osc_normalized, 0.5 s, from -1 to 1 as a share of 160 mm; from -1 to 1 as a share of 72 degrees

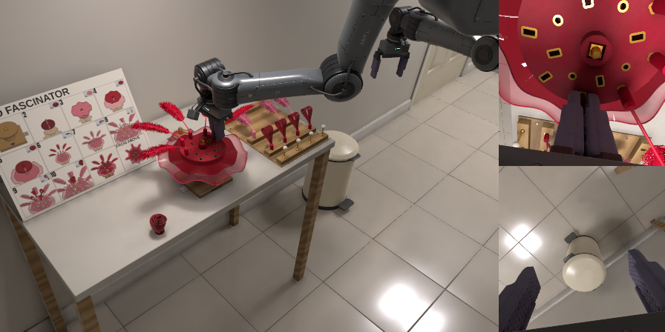R 509 -126 962, 0 0 -100, 0 100 0, 94. L 251 545 942, 7 -12 -99, 86 52 0, 6. Base. Camera -804 737 1703, 75 -21 -63, -23 -97 5

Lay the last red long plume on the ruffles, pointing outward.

[0.000, 0.000, 0.000, 0.000, 0.000, 0.000, -1.00, 0.001, 0.002, -0.004, 0.000, 0.000, 0.000, 0.52, 0.000, 0.000, 0.000]
